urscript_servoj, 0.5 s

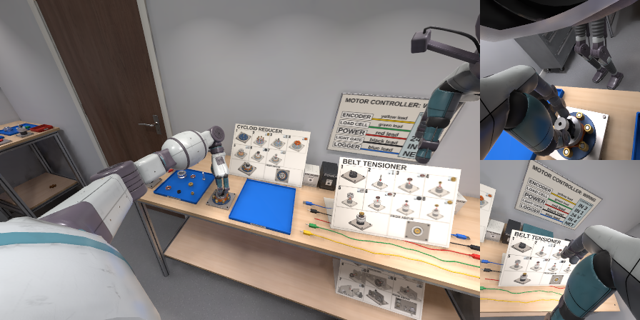R joints 99 22 -50 106 51 -115 60, 694 0 482, 0 0 -100, 100 0 0, 119, tips 21 -13 152, 30 130 154, 6 130 155. L joints 62 59 -38 63 101 -107 -114, 616 588 73, -1 -3 -100, 40 92 -3, 18, tips 21 -38 153, 34 -77 155, 9 -76 154. Torso joints 519. Camera 155 59 664, 64 56 -53, 66 -75 0
servoj([1.7200, 0.3753, -0.8658, 1.8501, 0.8876, -2.0094, 1.0448]) # right
rq_move(0) # right
set_thumb([0.021, -0.013, 0.152]) # right
set_index([0.030, 0.130, 0.154]) # right
set_middle([0.006, 0.130, 0.155]) # right
servoj([1.0831, 1.0327, -0.6680, 1.0965, 1.7630, -1.8733, -1.9961]) # left
rq_move(216) # left
set_thumb([0.021, -0.038, 0.153]) # left
set_index([0.034, -0.077, 0.155]) # left
set_middle([0.009, -0.076, 0.154]) # left
set_torso([0.519])

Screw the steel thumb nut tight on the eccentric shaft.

servoj([1.7181, 0.3763, -0.8658, 1.8512, 0.8878, -2.0089, 1.0451]) # right
servoj([0.8059, 1.2119, -0.5269, 1.3277, 1.9336, -1.3509, -1.4059]) # left
rq_move(197) # left
set_thumb([0.021, -0.032, 0.153]) # left
set_index([0.034, -0.084, 0.155]) # left
set_middle([0.009, -0.083, 0.154]) # left
